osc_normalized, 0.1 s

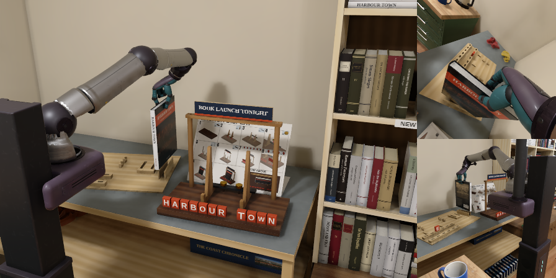R 673 -14 326, 0 0 -100, -22 98 0, 13, tips 17 30 124, 16 59 125, 3 57 125, -9 40 59, -20 38 54. Base. Camera -788 -826 802, 86 35 -36, 38 -93 -1

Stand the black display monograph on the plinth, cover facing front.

[-0.101, -0.015, 0.072, -0.001, 0.000, -0.073, 0.99, 0.000, 0.000, 0.000, 0.000, 0.000, 0.000, 0.000, 0.000, 0.000, 0.000, 0.000, 0.000, 0.000, 0.000, 0.000, 0.000, 0.000, 0.000]
